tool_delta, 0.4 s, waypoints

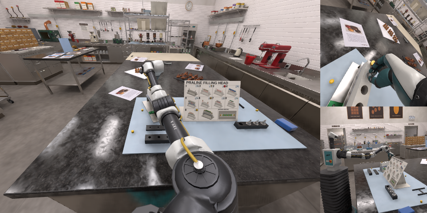R -55 383 781, 0 100 0, -31 0 95, 7, tips 14 34 124, 24 55 125, 6 56 125, -10 43 56, -22 42 51. Base. Head -58 34. Camera 563, 2 58 81, 100 -3 0

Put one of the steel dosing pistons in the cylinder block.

R499500508500500500493t500513496i498495498m500493497r500500500l500500500 B500500500
